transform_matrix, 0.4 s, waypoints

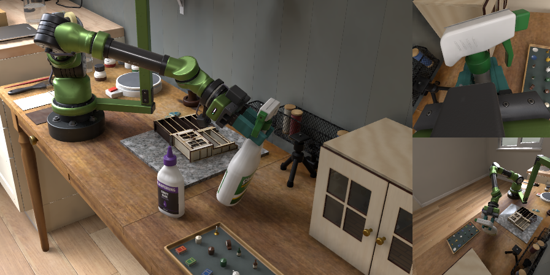R 325 571 205, 31 82 -48, 94 -35 1, 31. Camera 1289 593 712, -87 -13 -48, -15 99 1
matrix: 0.156 0.938 0.310 0.325 0.450 -0.347 0.823 0.571 0.879 0.011 -0.477 0.205; gripper: 0.031

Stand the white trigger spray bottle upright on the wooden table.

matrix: 0.095 0.940 0.328 0.322 0.277 -0.341 0.898 0.568 0.956 0.005 -0.293 0.201; gripper: 0.000
